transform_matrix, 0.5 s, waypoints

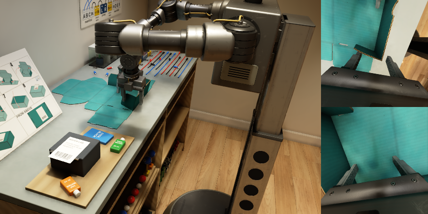R 539 -70 16, 0 20 -98, 100 0 0, 100. L 462 73 60, 0 -17 -99, -100 0 0, 70. Base. Camera 49 1160 663, 22 -85 -47, -95 -29 8
right matrix: 0.002 1.000 0.001 0.539 0.979 -0.003 0.203 -0.070 0.203 0.001 -0.979 0.016; gripper: 0.100
left matrix: 0.002 -1.000 -0.002 0.462 -0.985 -0.002 -0.171 0.073 0.171 0.002 -0.985 0.060; gripper: 0.070
base: 0.000 0.000 0.000

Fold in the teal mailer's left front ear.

right matrix: 0.003 1.000 0.002 0.538 0.979 -0.004 0.204 -0.071 0.204 0.002 -0.979 0.001
left matrix: 0.002 -1.000 0.004 0.460 -0.985 -0.002 -0.174 0.037 0.174 -0.004 -0.985 0.054; gripper: 0.016
